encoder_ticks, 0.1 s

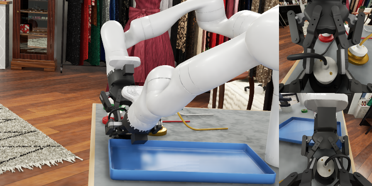R joints -81 82 -68 76 25 85 112, 415 -540 61, 0 79 -62, 100 2 2, 44. L joints 55 83 -17 37 -47 19 78, 415 -525 20, 3 -83 -56, -100 -3 0, 74. Camera 695 615 380, -25 -94 -21, -97 25 7
1132,2986,1271,2913,2337,3013,3318,44,2677,2995,1851,2465,1508,2265,2937,74

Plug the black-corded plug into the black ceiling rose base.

1130,2991,1276,2918,2344,3000,3318,35,2678,2994,1851,2467,1508,2262,2937,64
